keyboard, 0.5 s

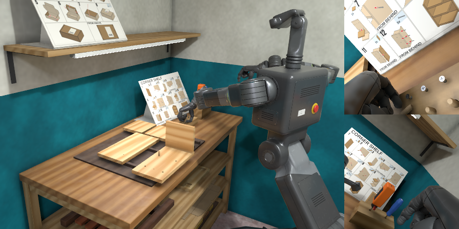R 432 397 1745, -34 90 26, -72 -43 55, 8, tips 15 30 124, 15 64 126, 6 44 75, -10 41 66, -21 39 60. L 100 655 1689, -6 99 -16, 95 1 -30, 4, tips 17 -33 107, 18 -62 107, 6 -43 74, -10 -40 66, -21 -39 60. Base. Camera 689, 1 34 94, 100 -3 0

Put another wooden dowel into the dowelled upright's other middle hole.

L> r1 x1 thumb 0 5 0 index 1 6 0
